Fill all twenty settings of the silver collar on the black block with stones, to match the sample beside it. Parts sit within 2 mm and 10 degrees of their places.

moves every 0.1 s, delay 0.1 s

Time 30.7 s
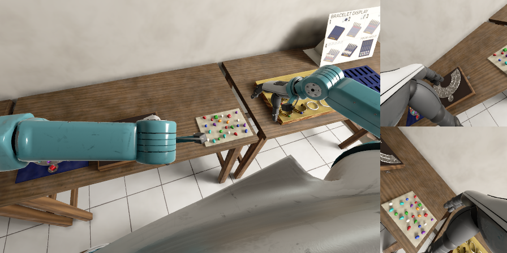C556 R567628356500600500458500591096t515488623i521606624m504606625e617572275 L478614311500600500543500410096t515512623i521394624m504394625e417555275 E475556

hold
B504503503
B514510512
B526519523
B537527532
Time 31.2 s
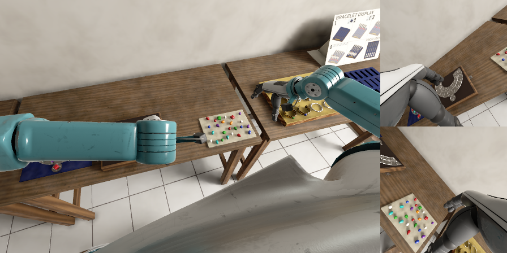C556 R566628357499600500457500590096t515488623i521606624m504606625e615572275 L477614311499600500543500410096t515512623i521394624m504394625e415555276 E475556

B543532538
B543533538
B539530535
B531523527
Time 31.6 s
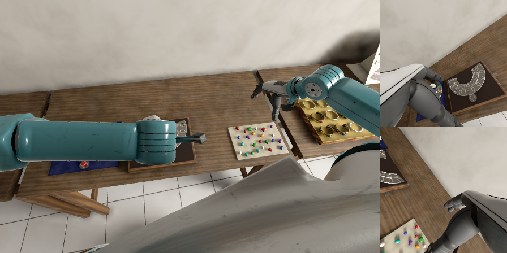C556 R567628356500600500458500591096t515488623i521606624m504606625e618572274 L478615311500600500543500410096t515512623i521394624m504394625e418555275 E475556

B519514517
hold
hold
hold
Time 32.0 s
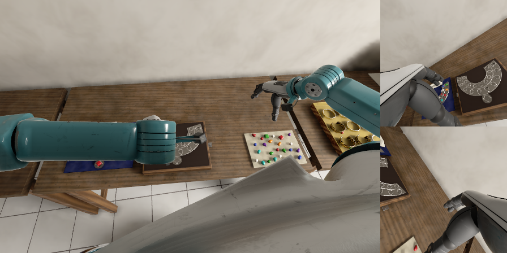C556 R567628356500600500458500591096t515488623i521606624m504606625e617572275 L478615311500600500543500410096t515512623i521394624m504394625e417555275 E475556

hold
hold
hold
hold
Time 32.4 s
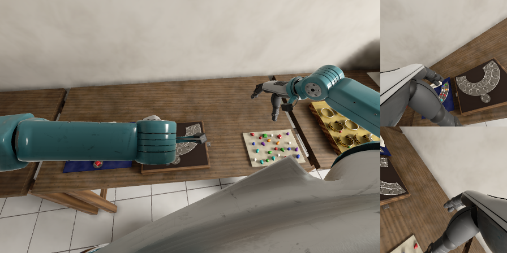C556 R567628356500600500458500591096t515488623i521606624m504606625e618572274 L478615311500600500543500410096t515512623i521394624m504394625e418555275 E475556

hold
hold
hold
E504499
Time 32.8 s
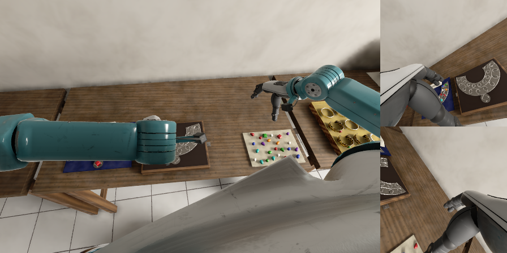C556 R567628356500600500458500591096t515488623i521606624m504606625e617572274 L478615311500600500543500410096t515512623i521394624m504394625e417555275 E475556

E520495
E541490
E554487
E546489
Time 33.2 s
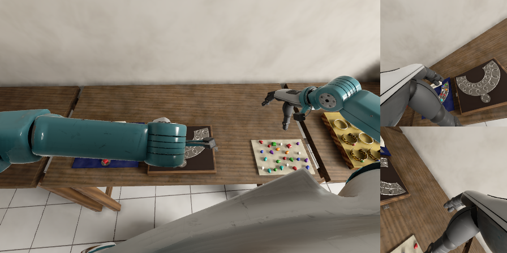C554 R583628346500600500470500595096t515488623i521606624m504606625e622573258 L489615313500600500530500405096t515512623i521394624m504394625e424556286 E482554

hold
hold
hold
hold
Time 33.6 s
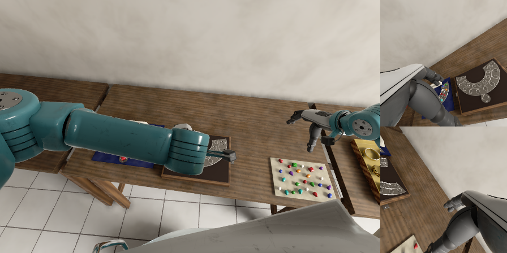C553 R594629337500600500479500598096t515488623i521606624m504606625e624573246 L497616313500600500521500402096t515512623i521394624m504394625e430556292 E488553

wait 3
Rm500498500
Ri498500500m500481499
Ri496500500m500456485
Ri495500500m501444462
Ri496500500m502456456
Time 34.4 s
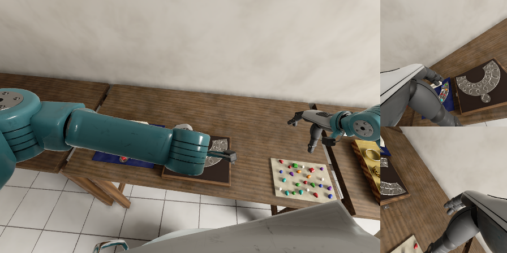C553 R594629337500600500479500598087t515488623i519605624m504575619e624573246 L497616313500600500521500402096t515512623i521394624m504394625e430556292 E488553

Rm502480467
Rm501495485
Rm501498493
Ri499497501m500500495
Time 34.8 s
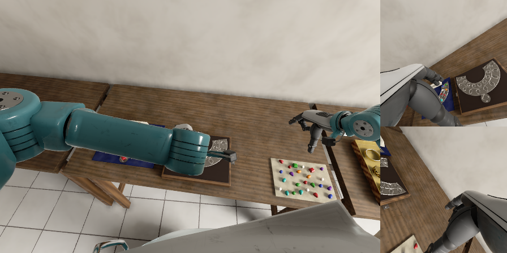C553 R594629337500600500479500598072t515488623i516605624m506544579e624573246 L497616313500600500521500402096t515512623i521394624m504394625e429556292 E488553

R500499500t500506501i500489501m500500496 L499500500
R501497500501500500500t500511501i500484501 L496499500501500500500
R501496499502500500500t500512501i500487500 L492498500502499500500
R501496499t500513500i500489500 L487498499
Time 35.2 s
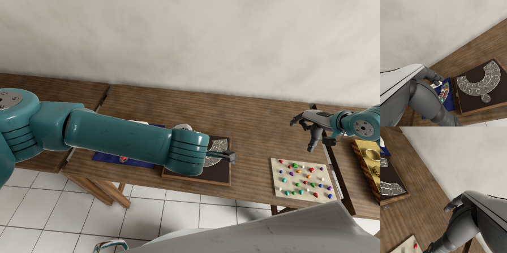C553 R594628337500600501479499598057t515495624i515592625m506544574e624573245 L496615313500600501521501402096t515512623i521394624m504394625e428556292 E488553

R500496500t500513500i500488500 L482497499500498500500
R500496500t500513500i500487500 L477496500500497500500
R501495500t500513500i500488500 L472495501500496501500
R501496500t500511500i500488500 L468494500500496501500e473492494
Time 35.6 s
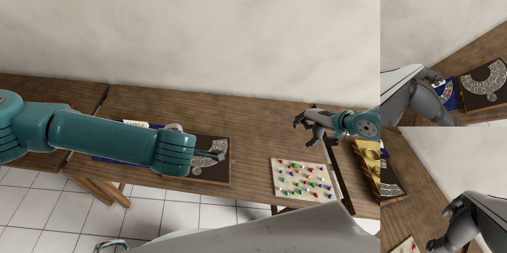C553 R594626337500600502479498598036t515510624i515578625m506544574e624573244 L487614313500600502524502403096t515512623i521394624m504394625e420555290 E488553

R501496500t500510500i500489500 L465493499500496500500e469489492
R501496500t500509500i500495500 L461493499500496500500
R501495499t500509500i500495500 L458492499500496500500
R500495500t500501499i500496499 L455492499500495500500
